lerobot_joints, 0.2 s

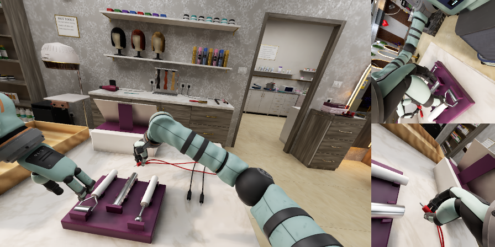R joints 93 39 -47 75 89 -90 50, 684 -65 943, 0 0 -100, 89 45 0, 7, tips 13 28 104, 20 49 105, 5 48 105. L joints 95 59 -45 96 146 -98 -24, 519 90 1013, 22 -7 -97, 38 92 2, 38, tips 13 -14 104, 20 -65 105, 5 -65 105. Torso joints 136. Base. Camera 235 -34 1281, 86 -37 -36, -36 -93 10
{"right_j1.pos": 92.7, "right_j2.pos": 39.3, "right_j3.pos": -46.8, "right_j4.pos": 75.1, "right_j5.pos": 89.3, "right_j6.pos": -90.3, "right_j7.pos": 50.3, "right_grip.pos": 9, "right_thumb_x.pos": 13.5, "right_thumb_y.pos": 28.4, "right_thumb_z.pos": 104.0, "right_index_x.pos": 19.9, "right_index_y.pos": 48.7, "right_index_z.pos": 105.3, "right_middle_x.pos": 5.3, "right_middle_y.pos": 48.0, "right_middle_z.pos": 105.1, "left_j1.pos": 94.5, "left_j2.pos": 58.6, "left_j3.pos": -45.5, "left_j4.pos": 96.3, "left_j5.pos": 146.0, "left_j6.pos": -98.1, "left_j7.pos": -24.2, "left_grip.pos": 48, "left_thumb_x.pos": 12.8, "left_thumb_y.pos": -13.7, "left_thumb_z.pos": 104.2, "left_index_x.pos": 19.6, "left_index_y.pos": -64.8, "left_index_z.pos": 105.3, "left_middle_x.pos": 5.3, "left_middle_y.pos": -64.8, "left_middle_z.pos": 105.3, "t1.pos": 136.3, "forward.pos": 0.0, "left.pos": 0.0, "turn_left.pos": 0.0}

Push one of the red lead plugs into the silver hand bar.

{"right_j1.pos": 92.0, "right_j2.pos": 39.0, "right_j3.pos": -44.5, "right_j4.pos": 73.1, "right_j5.pos": 93.7, "right_j6.pos": -89.2, "right_j7.pos": 38.4, "right_grip.pos": 0, "right_thumb_x.pos": 15.7, "right_thumb_y.pos": 46.2, "right_thumb_z.pos": 97.1, "right_index_x.pos": 18.2, "right_index_y.pos": 39.4, "right_index_z.pos": 101.7, "right_middle_x.pos": 4.5, "right_middle_y.pos": 39.5, "right_middle_z.pos": 101.0, "left_j1.pos": 94.9, "left_j2.pos": 57.7, "left_j3.pos": -46.0, "left_j4.pos": 95.3, "left_j5.pos": 146.1, "left_j6.pos": -98.4, "left_j7.pos": -24.1, "left_grip.pos": 48, "left_thumb_x.pos": 12.8, "left_thumb_y.pos": -13.0, "left_thumb_z.pos": 104.6, "left_index_x.pos": 19.8, "left_index_y.pos": -64.4, "left_index_z.pos": 105.7, "left_middle_x.pos": 5.3, "left_middle_y.pos": -65.0, "left_middle_z.pos": 105.4, "t1.pos": 136.3, "forward.pos": 0.1, "left.pos": 0.1, "turn_left.pos": 0.0}
